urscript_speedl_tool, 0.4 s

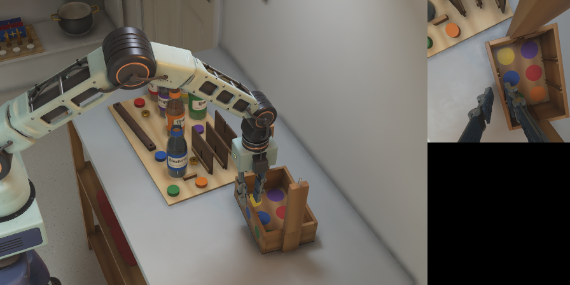R 123 1205 1108, 0 100 0, 95 0 31, 26. Base. Camera 1309, 2 68 73, 100 -3 0

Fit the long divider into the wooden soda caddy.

speedl(in_tool([0.167, -0.021, -0.056, 0.01, 0.01, -0.12]), a=5)
rq_move(208)
set_base([0.000, 0.000, 0.000])
